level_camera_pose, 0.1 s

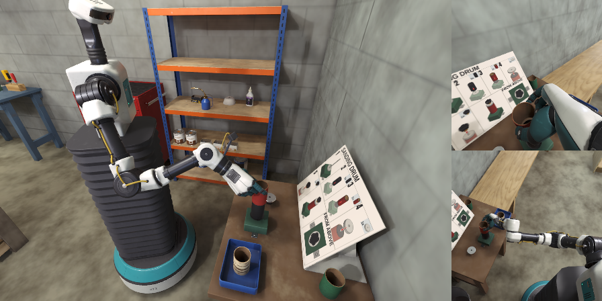R 118 511 559, 68 67 29, 40 -1 -91, 32, tips 15 15 124, 15 79 125, 6 45 64, -10 42 58, -22 41 52. Base. Camera 717, 0 54 84, 100 1 0
R530628390568567529540499409032t500500500i500500500m500500500r500500500l500500500 B500500500

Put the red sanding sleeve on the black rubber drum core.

R529628390568567529540499409017t501507499i501493500r500499501l501499501
